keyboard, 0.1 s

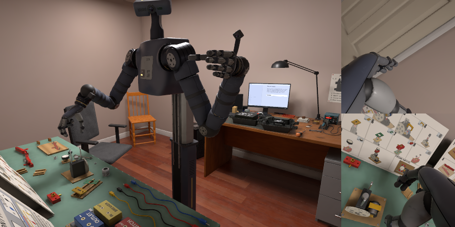R -484 324 990, 9 99 -11, -77 0 -64, 57, tips 15 11 124, 23 83 125, 6 84 125, -10 40 66, -22 39 59. L 81 -14 592, -95 -8 -30, -30 1 95, 96, tips 15 12 123, 21 -106 124, 4 -106 125, -13 -107 122, -28 -104 102. Base. Camera 1383, 0 23 97, 100 2 0

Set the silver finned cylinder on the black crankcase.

R> d21 r7 w2 k3 e4 l2 x5
